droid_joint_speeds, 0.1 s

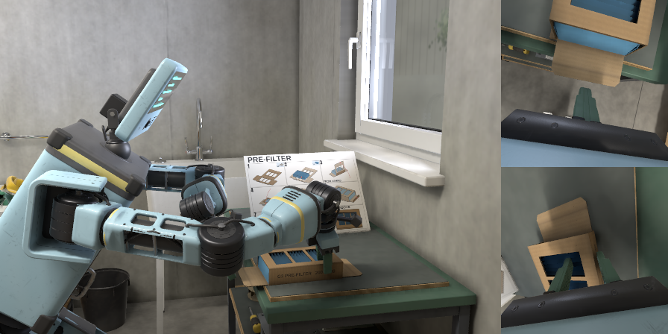R joints 114 25 -66 63 83 -85 -146, 688 -153 818, 14 32 -94, 4 -95 -32, 45. L joints 122 -6 -92 100 -117 96 107, 441 -115 788, 41 1 -91, 4 -100 1, 0. Torso joints 270. Base. Camera 311 -1313 1294, 15 97 -17, 99 -16 -1

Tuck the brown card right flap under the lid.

[0.00, 0.00, -0.01, 0.01, -0.02, 0.01, 0.00, 0.64, 0.00, 0.00, 0.00, 0.00, 0.00, 0.00, 0.00, 1.00, 0.000, 0.000, 0.000, 0.00]
